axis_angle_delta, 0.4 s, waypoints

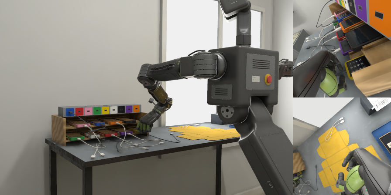R 471 -422 265, -3 91 -42, 55 -33 -77, 8, tips 17 31 107, 18 64 108, 7 43 74, -10 40 66, -22 39 59. L 549 161 26, 25 4 -97, 8 -100 -3, 6, tips 14 -31 107, 18 -59 108, 7 -44 64, -10 -43 57, -22 -41 52. Base. Camera -751 1048 303, 82 -57 -5, -57 -82 1

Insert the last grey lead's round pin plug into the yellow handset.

right position: 0.0 0.0 0.0; rotation: -0.99 0.13 0.11 0.1; gripper: 0.8; thumb: 0.0 -0.1 0.0; index: 0.0 0.0 0.0; middle: 0.0 0.0 0.0; ring: 0.0 0.0 0.0; little: 0.0 0.0 0.0
left position: -0.2 0.0 0.0; rotation: 0.10 0.16 -0.98 0.5; gripper: 0.8; thumb: 0.3 0.1 0.0; index: -0.1 -0.5 0.0; middle: 0.0 0.1 0.9; ring: 0.0 0.1 0.6; little: 0.0 0.1 0.6
base: 0.0 0.0 0.0
